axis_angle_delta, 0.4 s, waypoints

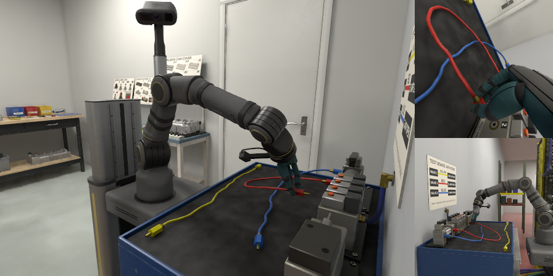R 531 58 69, 27 6 -96, -8 100 4, 9, tips 11 27 104, 19 47 106, 4 50 105. Base. Camera 697 -537 324, -58 79 -20, 80 60 0

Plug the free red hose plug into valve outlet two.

position: 2.7 1.6 -1.1; rotation: 0.06 -0.08 1.00 6.6; gripper: 0.0; thumb: 0.3 1.4 -0.5; index: -0.1 -1.1 -0.4; middle: -0.1 -0.4 -0.2
base: 0.0 -0.1 0.0
